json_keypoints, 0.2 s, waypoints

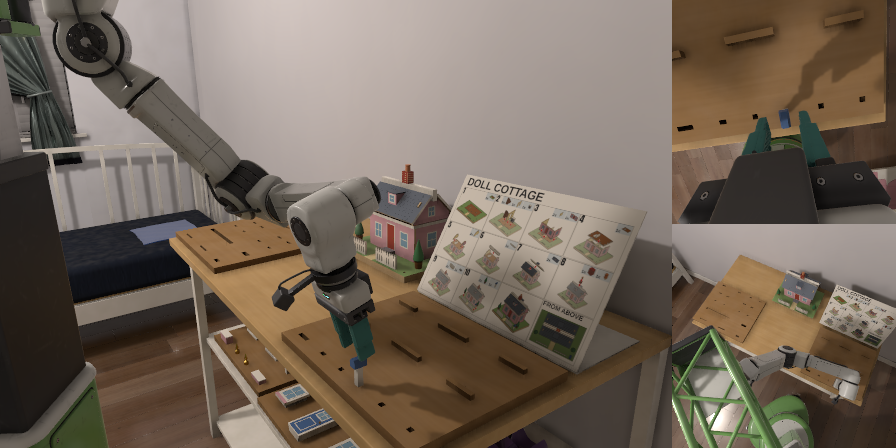R 97 -455 895, 14 -21 -97, -84 -55 0, 38. Base. Camera -625 -454 1314, 96 3 -29, 2 -100 -3
{"arm": {"points": [80.4, -429.6, 1011.0, 121.6, -439.3, 895.0, 73.0, -471.1, 895.0]}, "base": [0.0, 0.0, 0.000]}

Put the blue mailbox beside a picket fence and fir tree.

{"arm": {"points": [80.8, -429.8, 1006.9, 121.9, -439.4, 890.9, 73.3, -471.2, 890.9]}}
